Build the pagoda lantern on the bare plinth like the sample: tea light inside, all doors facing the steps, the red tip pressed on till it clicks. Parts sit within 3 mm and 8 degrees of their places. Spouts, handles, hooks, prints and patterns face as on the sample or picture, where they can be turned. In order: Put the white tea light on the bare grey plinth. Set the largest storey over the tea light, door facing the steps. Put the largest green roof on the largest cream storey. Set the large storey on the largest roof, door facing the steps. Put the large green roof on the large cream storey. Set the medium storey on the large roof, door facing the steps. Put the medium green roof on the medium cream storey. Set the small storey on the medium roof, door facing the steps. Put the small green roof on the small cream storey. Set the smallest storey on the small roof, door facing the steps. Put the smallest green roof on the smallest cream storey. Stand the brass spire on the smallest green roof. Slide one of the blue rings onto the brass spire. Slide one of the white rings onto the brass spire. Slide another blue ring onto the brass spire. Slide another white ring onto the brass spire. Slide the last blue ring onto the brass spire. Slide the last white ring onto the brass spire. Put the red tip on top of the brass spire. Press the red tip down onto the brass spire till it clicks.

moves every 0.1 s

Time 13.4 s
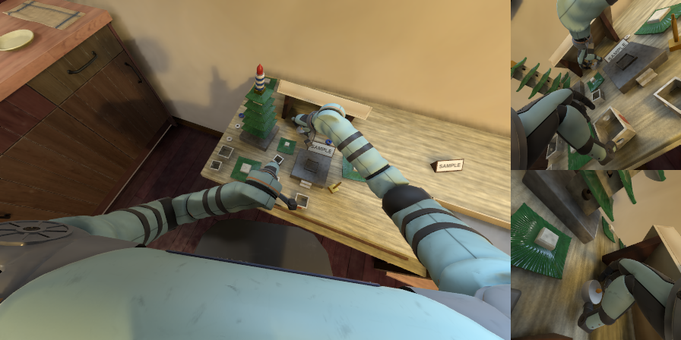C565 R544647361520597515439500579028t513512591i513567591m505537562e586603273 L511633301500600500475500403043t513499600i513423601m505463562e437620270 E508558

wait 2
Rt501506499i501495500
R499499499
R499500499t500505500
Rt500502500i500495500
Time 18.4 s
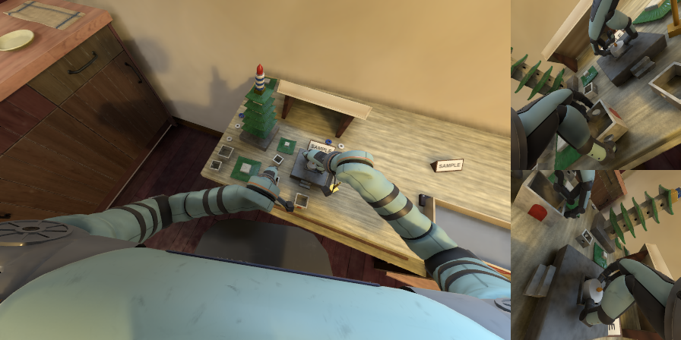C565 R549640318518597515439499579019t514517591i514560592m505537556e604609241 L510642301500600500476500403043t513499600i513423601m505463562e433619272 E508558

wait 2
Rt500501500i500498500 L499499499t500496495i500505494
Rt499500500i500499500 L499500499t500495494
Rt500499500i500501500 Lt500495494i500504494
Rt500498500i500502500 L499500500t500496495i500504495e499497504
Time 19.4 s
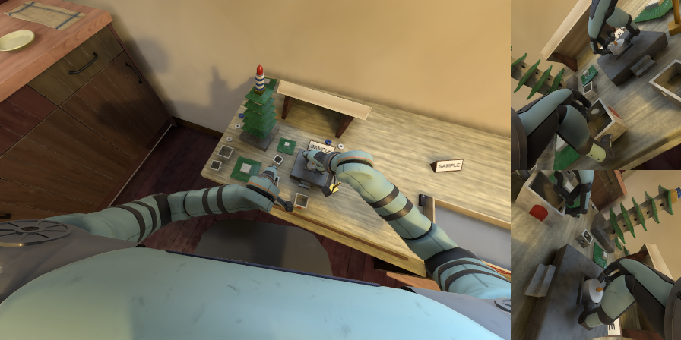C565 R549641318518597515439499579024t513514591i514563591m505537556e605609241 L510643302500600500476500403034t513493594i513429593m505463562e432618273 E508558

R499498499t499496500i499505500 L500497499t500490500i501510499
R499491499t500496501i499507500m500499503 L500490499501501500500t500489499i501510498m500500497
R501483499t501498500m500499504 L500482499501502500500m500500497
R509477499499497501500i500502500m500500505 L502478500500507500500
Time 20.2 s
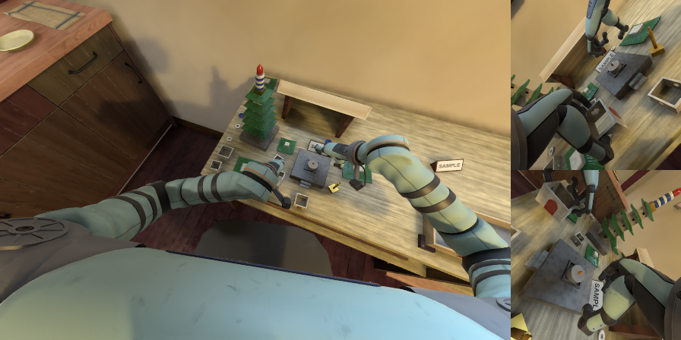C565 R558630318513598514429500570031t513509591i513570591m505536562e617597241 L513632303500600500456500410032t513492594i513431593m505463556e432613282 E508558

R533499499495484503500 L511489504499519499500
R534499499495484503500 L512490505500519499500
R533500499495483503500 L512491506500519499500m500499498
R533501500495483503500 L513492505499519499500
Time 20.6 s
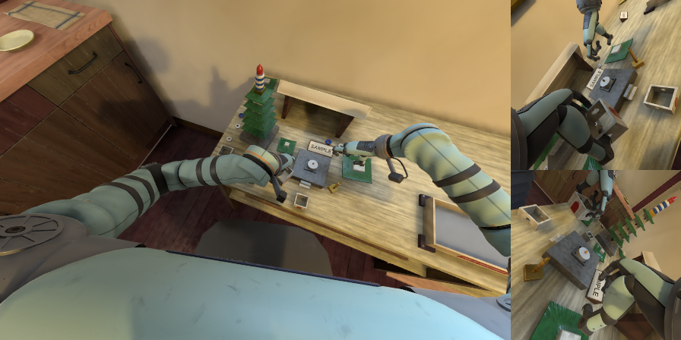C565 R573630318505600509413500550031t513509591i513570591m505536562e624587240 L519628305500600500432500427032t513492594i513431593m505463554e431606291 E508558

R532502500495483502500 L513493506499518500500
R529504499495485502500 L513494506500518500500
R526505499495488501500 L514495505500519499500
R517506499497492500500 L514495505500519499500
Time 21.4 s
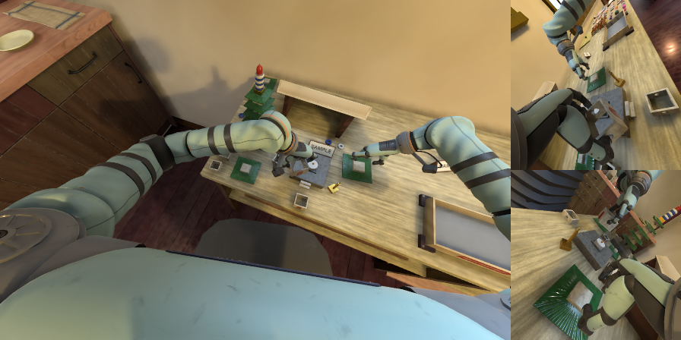C565 R591635318500600500403500523031t513509591i513570591m505536562e625584244 L531624311500600498403500476033t513492594i513431593m505462553e437594304 E508558

L514496506500519499500
L514496506500518499500
L514497505500518500500
L514497505500519500500
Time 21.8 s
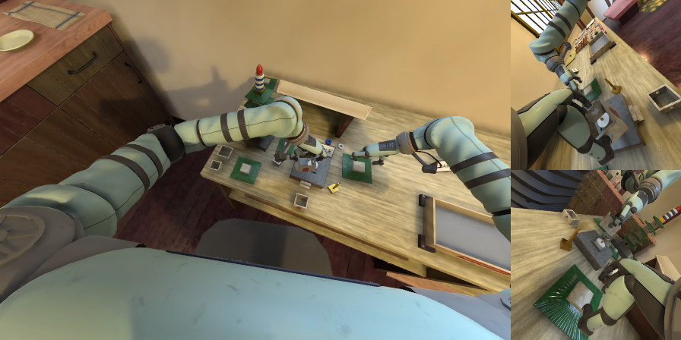C565 R591636318500600500403500523031t513509591i513570591m505536562e625584244 L539623314499600498400500507033t513492594i513431593m505462553e445589307 E508558

L514498506500519500500
L514499506500517500500
L514500506500514500500
L511504504500509500500
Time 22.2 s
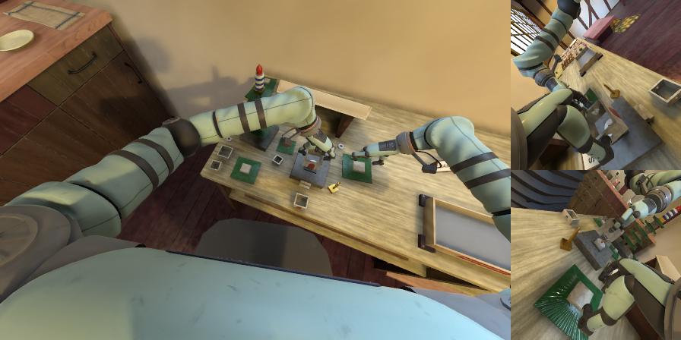C565 R590636318500600500403500523031t513509591i513570591m505536562e624584244 L545624317498600497405499533033t513492594i513431593m505462553e455585308 E508558

L507506502500505499500
hold
L499500499
L499499499
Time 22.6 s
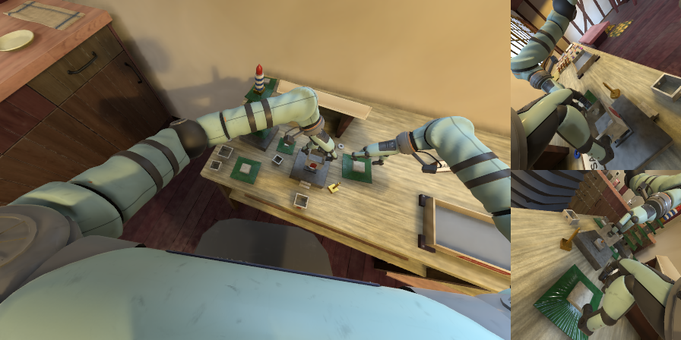C565 R590636318500600500403500523031t513509591i513570591m505536562e624584244 L547626318499600497407500537033t513492594i513431593m505462553e458585307 E508558

hold
R499498499
L499499499
L499500499
hold
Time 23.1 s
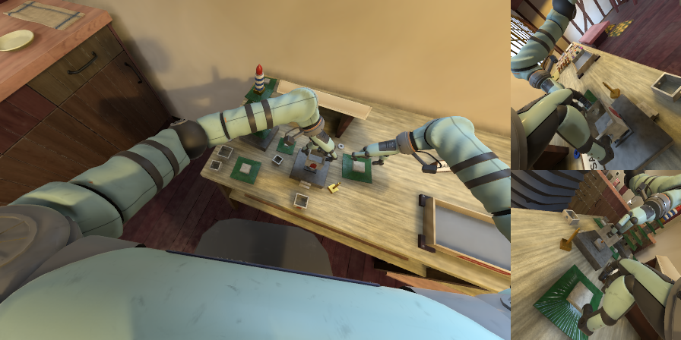C565 R590635318500600500403500523031t513509591i513570591m505536562e624584244 L548626318499600497407500537033t513492594i513431593m505462553e458586307 E508558

hold
hold
R499505499 L499500499502500501500
R499512500 L499503498
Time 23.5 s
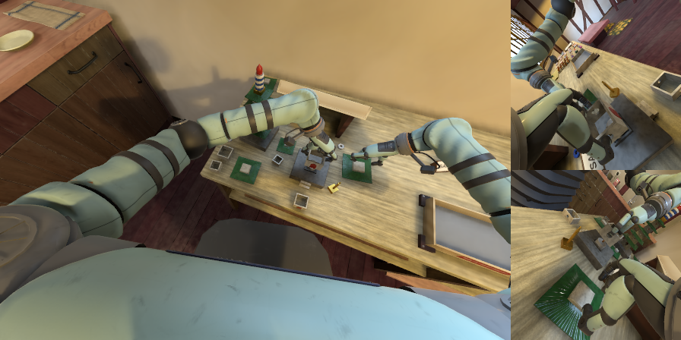C565 R590638318499600500403500523031t513509591i513570591m505536562e624585244 L548627318498600499407499537033t513492594i513431593m505462553e458586307 E508558

R499515500 L499507498
R499516499 L499510498501499500500
R499512499 L499510498
R499507499 L499510499500500500500
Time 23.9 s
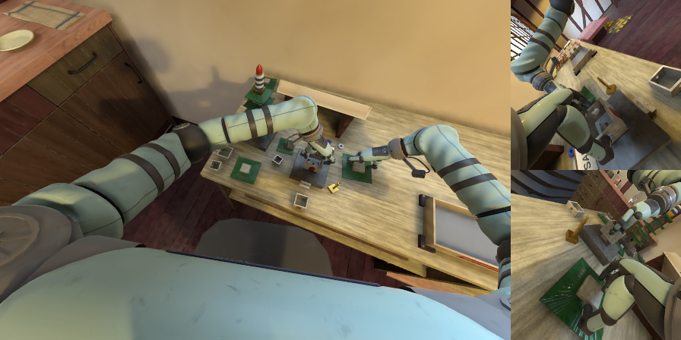C565 R590644318499600500403499523031t513509591i513570591m505536562e622588244 L548632317498600500407498536033t513492594i513431593m505462553e458588306 E508558

R499503499 L499509499
L499507499
L499504500
L499503500
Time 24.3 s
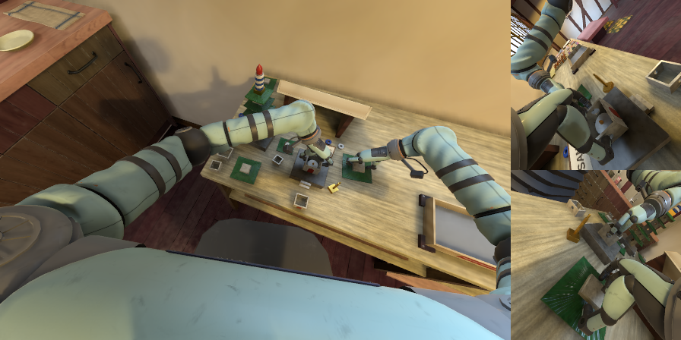C565 R590645318500600500403500523031t513509591i513570591m505536562e622589244 L548635317498600499407498536033t513492594i513431593m505462553e459589305 E508558

hold
Lt502490498i501509499
hold
hold
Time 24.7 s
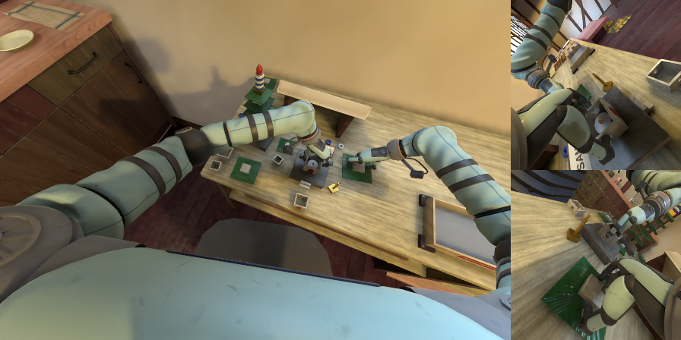C565 R590645318500600500403500523031t513509591i513570591m505536562e622589244 L548636317498600499407498536033t514492594i513431594m505462553e459589304 E508558

Rt501505500i501495500 Lt500495500i500505500
R499499499 Lt499500501i500501500
R499500499i501495500 Lt499501502i500500501
Rt500505500i500495500 Li500499503
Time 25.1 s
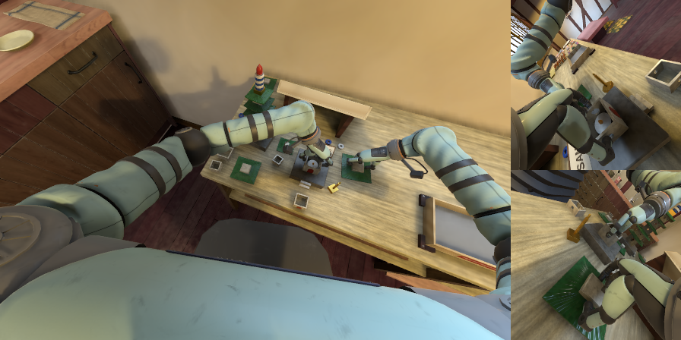C565 R590645318500600500403500523025t513513591i514566591m505536562e622589244 L548636318498600499407498536035t513493595i513429594m505462553e459590305 E508558

Ri499500500 Lt499501503i500498503
Ri500501500 Li500499503
Rt500499500i500498500 Li500499502
Rt500501499i501495499m500500499 Lt501501501i501499502m500500501
Rt500503499i501492498m500500497 Li500498501m500501505
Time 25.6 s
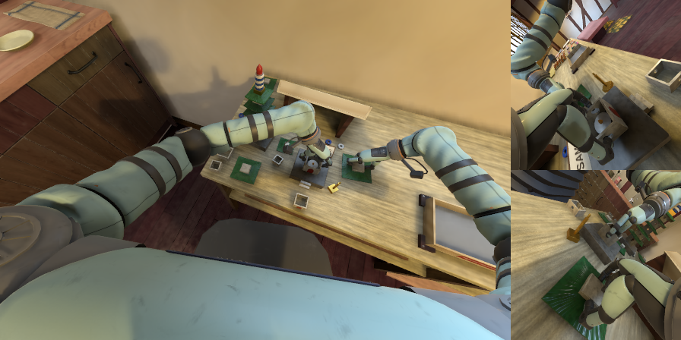C565 R590645318500600500403500523023t513515591i513564591m505536562e621589244 L548636317498600499407498536037t512494598i513427598m505462553e459589304 E508558

Lt500502500i500498500
Rt501506499i501494499m500500497 Lm500500505
Rm500500497 Li500499500m500500505
Li500499500m500500505
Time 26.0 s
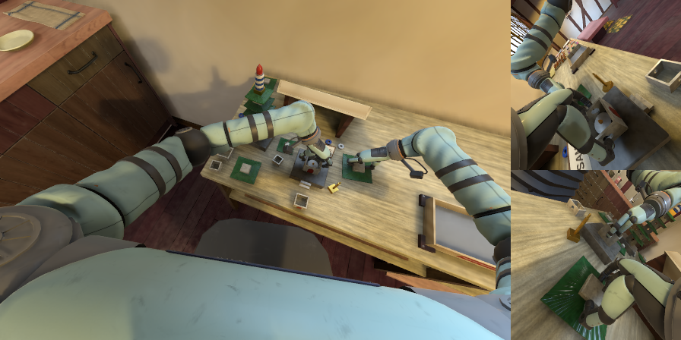C565 R590645318500600500403500523022t513515590i514562591m505536558e621589244 L548636317498600499407498536039t513496598i513425598m505463559e459589304 E508558

Rm500500497 Lt500501500
hold
R499498499 L499497499
R499491499m500500498e500500500 L498489499
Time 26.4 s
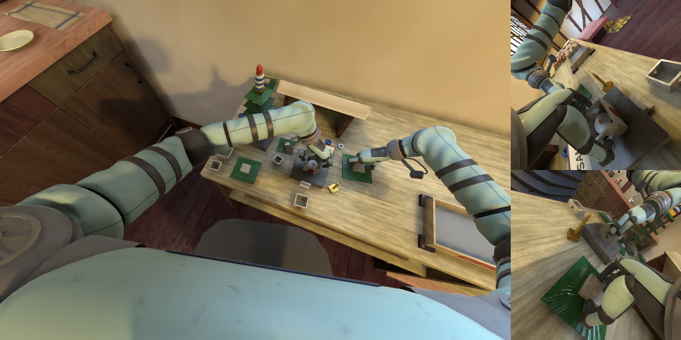C565 R590645318500600500403500523022t514515590i514563591m505536555e622589244 L548636317498600499407498536040t513497598i513425598m505463562e459589304 E508558

R497481499 L496480499500499500500
R489468500500502500500 L484472498500495500500
R479457500500503500500 L471467497500490499500
R470455499500504500500i501494498m500501499 L461470497500485499500
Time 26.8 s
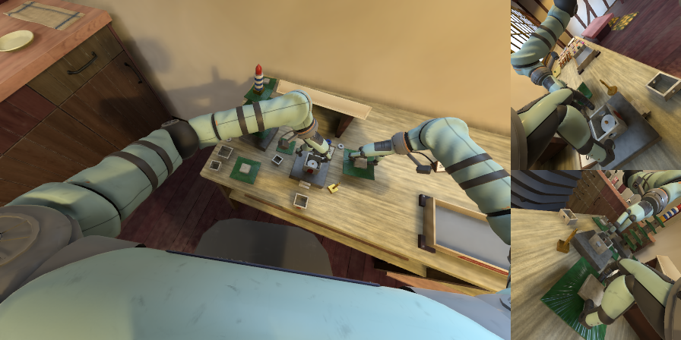C565 R587636318500600500403500525022t514515591i514563591m505536554e624584243 L543627317498600499405498531040t513497598i513425598m505463562e449586308 E508558

R465457498500505500500 L457475497500482500500
R460462499500505500500 L456479497500481500500e454497500
R456469499500504501500 L456482497500480500500e455498495
R452483499500505501500 L454487497499480500500
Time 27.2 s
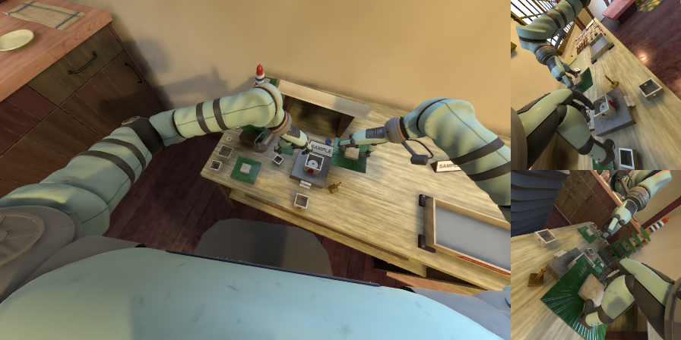C565 R572619318500600500405501532022t514515591i514563591m505537553e626579248 L526616316499600500400499504040t513497598i513425598m505463562e429585308 E508558

R450496499500505501500 L453492496499481500500
R454508499500504501500e482521518 L452497496500481500500
R462514499500503501500 L452502497500480501500
R477514499 L453506497500480501500
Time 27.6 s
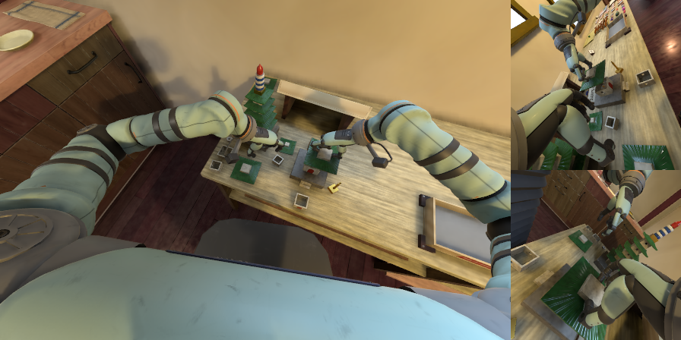C565 R550621317499600499408500539022t514515591i514563591m505537553e619586255 L503614315500600500404500471040t513497598i513425598m505463562e409584301 E508558

R491510499 L454510497500481500500
R497504498 L455513496500482500500e461504466
L457514496500483501500
R500498499 L463512497500488501500
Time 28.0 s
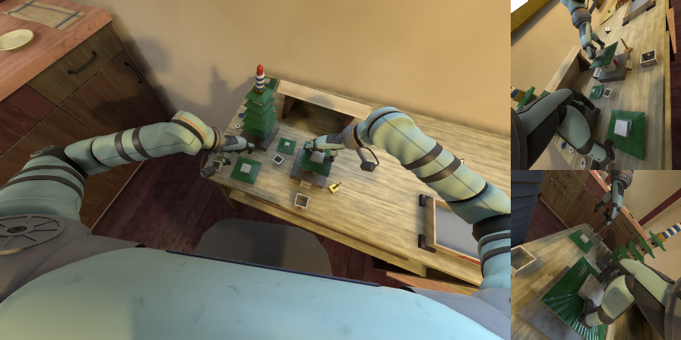C565 R548624317499600500408499539022t514515591i514563591m505537553e617589256 L484620314500600500416500446040t513497598i513425598m505463562e392584287 E508558

L472510497500494501500
L485505498501497500500
L495501499
hold
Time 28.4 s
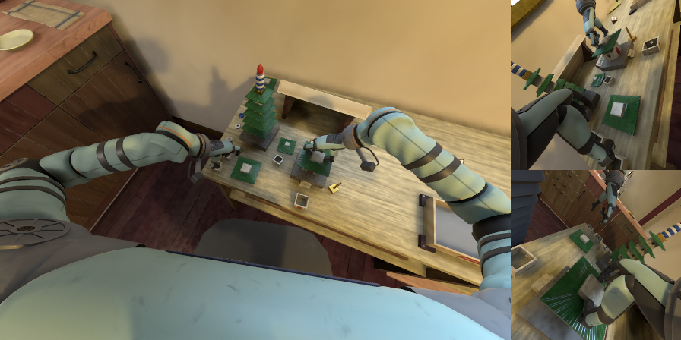C565 R548624317499600500408499539022t514515591i514563591m505537553e618589256 L476623313500600501420500441040t513497598i513425598m505463562e386583280 E508558

hold
R500498499
hold
R500498499
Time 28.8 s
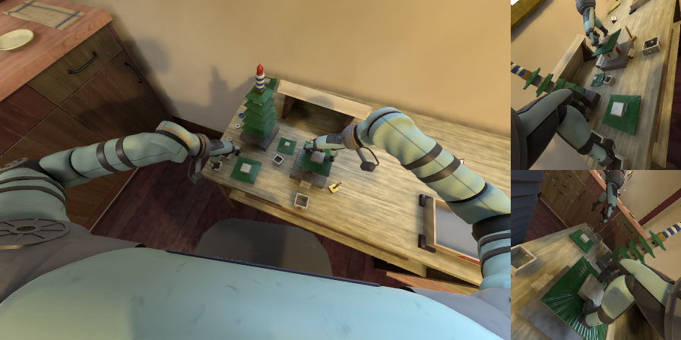C565 R548625317499600500408499539022t514515591i514563591m505537553e617589256 L476623313500600501420500441040t513497598i513425598m505463562e386583280 E508558

hold
hold
R500499499499500500500
R500501500498499500500
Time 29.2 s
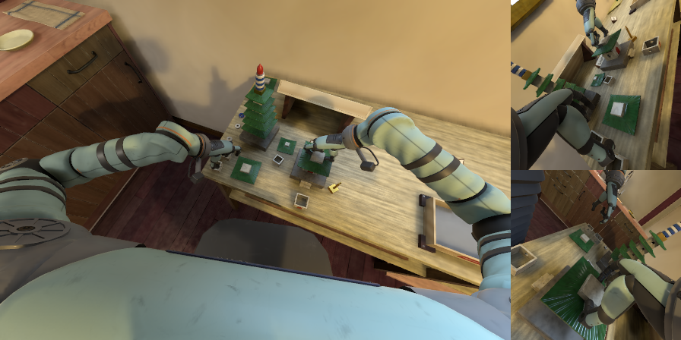C565 R548625317499600499408499539022t514515591i514563591m505537553e617589256 L476623313500600501420500441040t513497598i513425598m505463562e386583281 E508558

R500503500
R500504499
R500505498
R500504499
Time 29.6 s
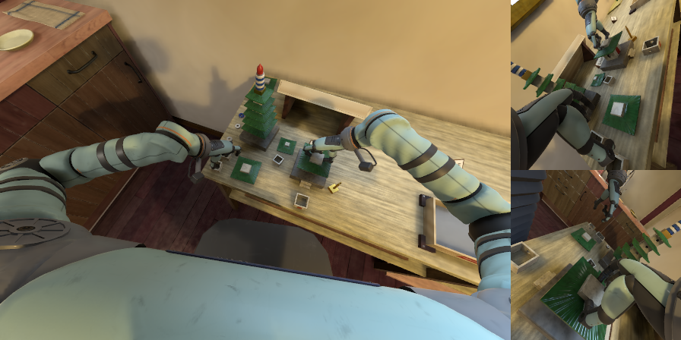C565 R548628317499600498408500538022t514515591i514563591m505537553e617590255 L476623313500600501420500441040t513497598i513425598m505463562e386583280 E508558

R500503499
R500502499
hold
hold
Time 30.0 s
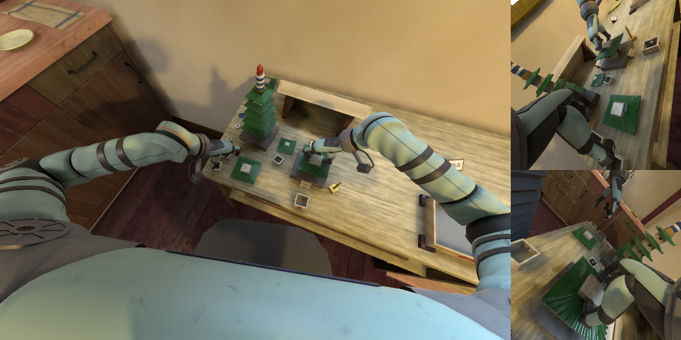C565 R548630318499600498407500538022t514515591i514563591m505537553e616591255 L476623313500600501420500441040t513497598i513425598m505463562e386583281 E508558

hold
R500499499t500503499i500497499 Lt500495494i500505494
Rt500500499i500499500
Rt500499500i500501500 Li500504494
R500498499t500498500i500502500 Lt500496497i500504497
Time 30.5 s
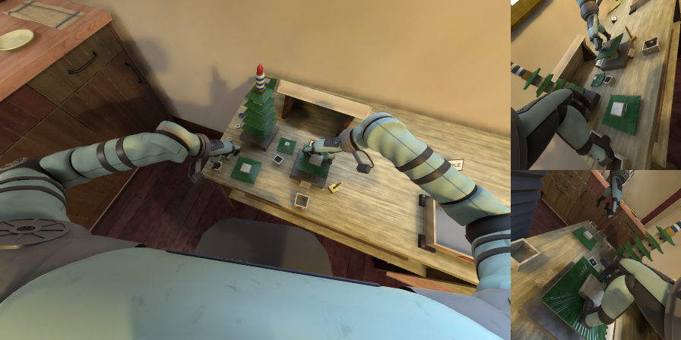C565 R548630318499600498408500538023t514515591i514564592m505537553e616591255 L476623313500600501420500441033t513492592i513430593m505463562e386583281 E508558

R500496499t500497500i500502500 Lt500498499i500501500
R500494499t500497500i500503500 L499498500t500495499i500503500m500500499
R499489499t499492503i499508503m500499503 L493495505t500499500i500501500m500501500
R497482500m500500505 L485491509t500499500i500504499
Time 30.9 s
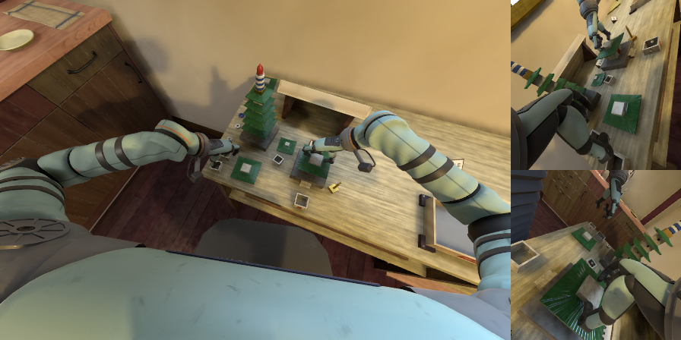C565 R548628318499600498408500538027t514512591i514566592m505537553e617590256 L475622314500600500420500441028t513489591i513432592m505463562e385581280 E508558

R484475502t499495503m500500506 L473488511i500501500m500500501
R469470505m500500505 L463487509
R458471508m500500504 L459490499499500500500t500500499i500499500
R451475509m500500503e471498538 L460494489
